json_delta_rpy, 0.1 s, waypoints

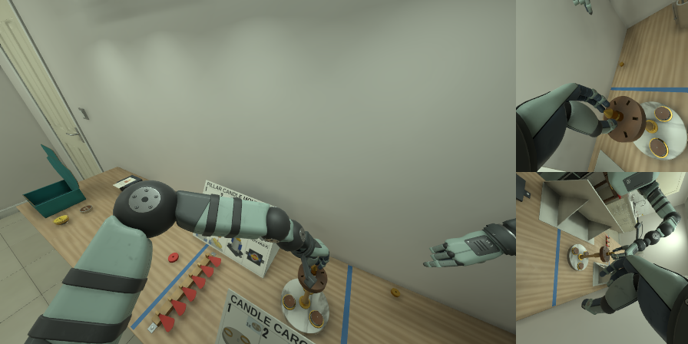R 442 -437 321, 35 11 -93, -28 96 1, 33, tips 13 7 104, 13 71 105, 5 36 62, -9 34 55. L 449 -136 247, -1 -1 -100, -50 87 0, 23, tips 12 -22 105, 20 -57 106, 6 -57 105, -8 -34 55. Base. Camera 145 4 748, 85 7 -51, 8 -100 0

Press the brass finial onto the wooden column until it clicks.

{"right": {"position": {"x": 0.3, "y": 0.7, "z": 0.1}, "rotation": {"roll": 0.1, "pitch": 0.0, "yaw": 0.2}, "thumb": {"thumb_x": 0.1, "thumb_y": -0.7, "thumb_z": 0.0}, "index": {"index_x": -0.3, "index_y": 1.4, "index_z": 0.0}, "middle": {"middle_x": 0.0, "middle_y": 0.0, "middle_z": -0.3}, "ring": {"ring_x": 0.8, "ring_y": 0.4, "ring_z": -0.7}}, "left": {"position": {"x": -0.2, "y": 0.5, "z": 1.9}, "rotation": {"roll": -0.5, "pitch": 0.3, "yaw": 0.0}, "grip": 0.22, "thumb": {"thumb_x": 0.0, "thumb_y": -4.0, "thumb_z": 0.0}, "index": {"index_x": 0.0, "index_y": 5.0, "index_z": 0.0}, "middle": {"middle_x": 0.0, "middle_y": 4.0, "middle_z": 0.0}, "ring": {"ring_x": 0.0, "ring_y": -0.1, "ring_z": -0.2}}, "base": {"forward": 0.3, "left": -0.3, "turn_left": 0.0}}
